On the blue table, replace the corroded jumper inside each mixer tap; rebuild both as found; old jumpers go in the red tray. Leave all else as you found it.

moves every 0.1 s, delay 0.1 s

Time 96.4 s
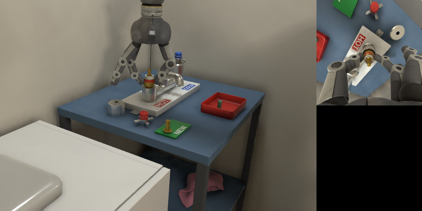C523 R500570472500600500401500511026t500474675i530596676m500523678r470599675e566438433

R501499501500550499500r500497501
R501499501500550499500
R501500500500546500500
R501499500500541500500t500509497r500498501
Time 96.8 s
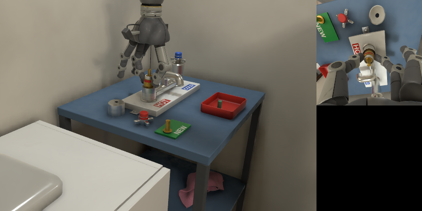C523 R500570473500600500435500576026t500474675i530594676m500523678r470597675e561438427

R501499500500531500500
R501500500500521500500
R501499500500511500500
hold
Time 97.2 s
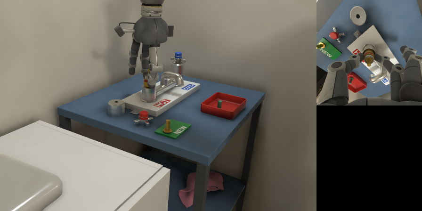C523 R500570473500600500470500596026t500474675i530594676m500523678r470595676e558438422

hold
R501499500500498500500t500507498m500489497
R501499500500497500500t500502499m500496499
R501499500500497500500t500499500m500501500
